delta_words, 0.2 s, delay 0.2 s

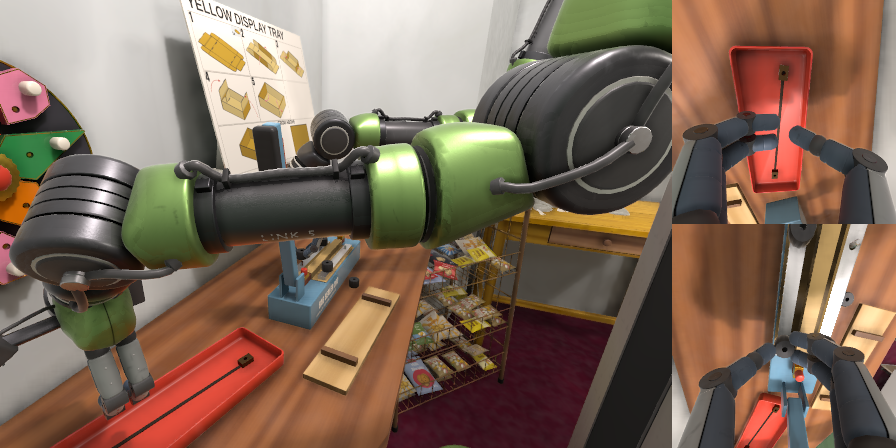R -65 283 614, 5 100 -1, 99 -5 -12, 14, tips 0 -17 145, 12 14 146, -12 14 146. L -235 304 276, -5 100 4, -76 -7 65, 9, tips 0 14 129, 12 -13 131, -12 -13 131. Base. Camera 382, 1 35 94, 100 -2 0

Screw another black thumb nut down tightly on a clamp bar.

R right 1 down 5 close 14t500506498i500495499m500493498 L right 0 tipaway 0 open 1t500501500i500500499m500501499 B500500500
